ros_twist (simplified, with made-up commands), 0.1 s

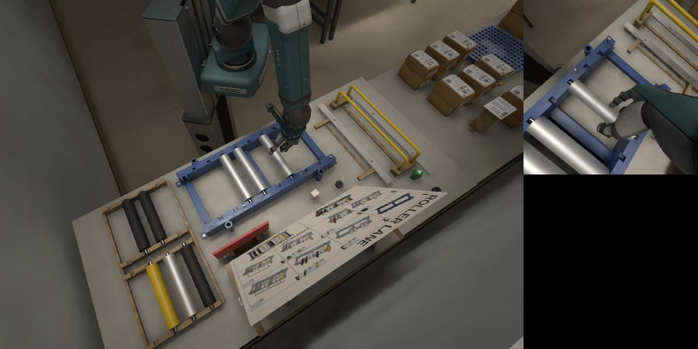R 234 -236 120, -53 -31 -79, 56 57 -60, 17, tips 20 36 125, 21 96 125, 5 40 64. Base. Camera 294 -705 902, -10 43 -90, 98 18 -3

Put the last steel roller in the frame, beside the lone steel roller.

twist: {linear: {x: -0.054, y: -0.125, z: 0.026}, angular: {x: -0.18, y: -0.01, z: -1.03}}
gripper: {position: 0.017}
thumb: {thumb_x: 0.000, thumb_y: 0.000, thumb_z: 0.000}
index: {index_x: 0.000, index_y: 0.000, index_z: 0.000}
middle: {middle_x: 0.000, middle_y: 0.000, middle_z: 0.000}
cmd_vel: {linear: {x: 0.000, y: 0.000}, angular: {z: 0.00}}
